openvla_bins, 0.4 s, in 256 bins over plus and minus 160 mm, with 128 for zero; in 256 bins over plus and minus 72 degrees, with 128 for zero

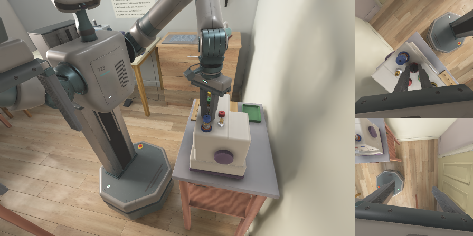R -233 56 298, 7 75 66, -44 62 -66, 128. L 114 -11 648, 7 75 65, -69 -44 57, 28. Base. Camera 693, -7 -75 -66

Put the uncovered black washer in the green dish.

128 128 128 128 128 128 255 126 113 115 128 128 128 47 128 128 128
